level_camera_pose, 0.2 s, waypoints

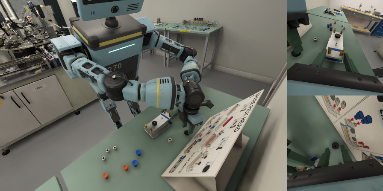R 166 531 419, 0 100 0, 39 0 -92, 34. L 87 526 520, -69 37 -62, -66 1 75, 54. Base. Camera 1424, -5 60 80, 100 9 0
R541633355500600500539500408034 L522632380431537438434501575054 B500500500

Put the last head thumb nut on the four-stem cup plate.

R541634355500600500538500408038 L522632380431537438434501575044
